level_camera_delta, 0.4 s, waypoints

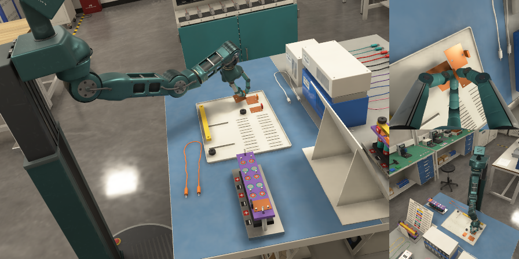R 73 818 1412, 35 94 4, 63 -21 -75, 4, tips 0 -7 150, 12 7 153, -8 5 151. Base. Camera 880, -10 57 82, 98 18 0

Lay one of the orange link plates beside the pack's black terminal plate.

R558473458490464470496t500508496i481489488m513493492 B500500500
